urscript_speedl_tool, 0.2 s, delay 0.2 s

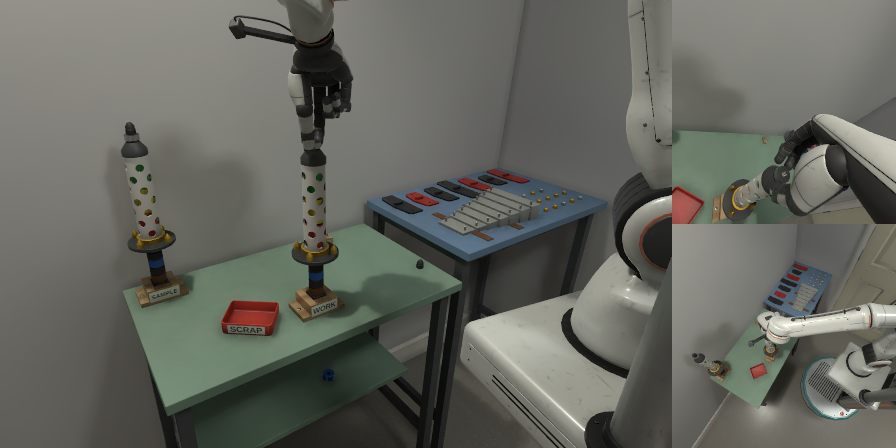R -49 213 850, 0 100 2, 8 -2 100, 31, tips 21 40 177, 34 92 178, 9 93 178, -14 56 93, -30 56 84. Base. Camera 1330, 0 42 91, 100 0 0

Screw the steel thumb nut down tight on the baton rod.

speedl(in_tool([0.000, 0.002, 0.001, 0.00, 0.00, 0.00]), a=5)
rq_move(201)
set_thumb([0.004, 0.015, 0.000])
set_index([0.000, -0.008, 0.000])
set_middle([0.000, -0.013, 0.000])
set_ring([0.000, 0.000, 0.000])
set_little([0.000, 0.000, 0.000])
set_base([0.000, 0.000, 0.00])
